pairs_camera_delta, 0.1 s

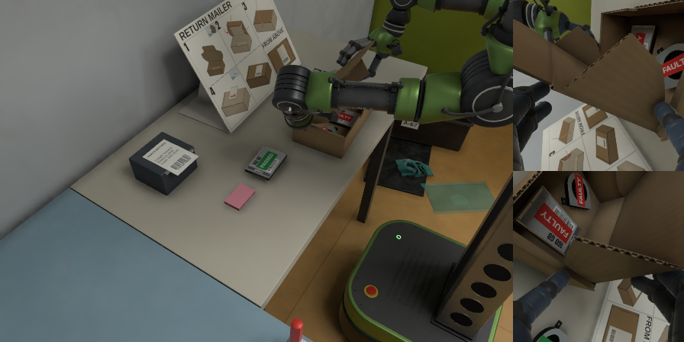R 265 -282 1153, -75 64 17, -57 -48 -66, 66, tips 0 -39 146, 12 46 147, -12 42 147. L 148 -183 1017, 41 -38 83, -19 85 48, 109, tips 0 68 144, 12 -58 147, -12 -57 147. Base. Camera 758, -3 -69 -72

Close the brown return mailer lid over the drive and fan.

R: position x=+0 y=+2 z=+2 rotation rx=-0.1 ry=-0.1 rz=+0.3 grip=+3 thumb thumb_x=+0 thumb_y=-7 thumb_z=+0 index index_x=+0 index_y=-7 index_z=-1 middle middle_x=+0 middle_y=+0 middle_z=+0 | L: position x=+13 y=+13 z=-9 rotation rx=-5.7 ry=+4.3 rz=-15.0 grip=+4 thumb thumb_x=+0 thumb_y=+3 thumb_z=-1 index index_x=+0 index_y=+0 index_z=+0 middle middle_x=+0 middle_y=+0 middle_z=+0 | base forward=+0 left=+0 turn_left=+0.0
